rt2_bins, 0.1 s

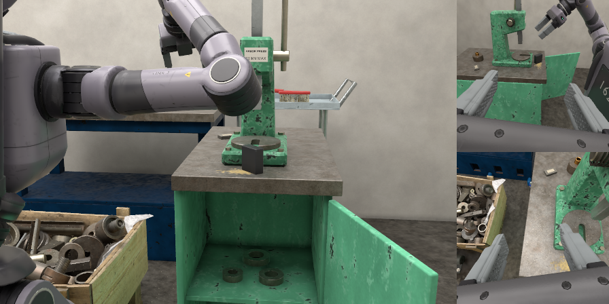R 319 -391 1065, 71 5 -70, 23 -96 17, 73. L 331 64 1114, 4 -98 -20, -99 -1 -16, 94. Camera -837 -627 1121, 97 11 -23, 11 -99 0

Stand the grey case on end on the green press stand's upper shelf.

0 146 129 124 129 132 115 68 128 128 128 128 128 128 0
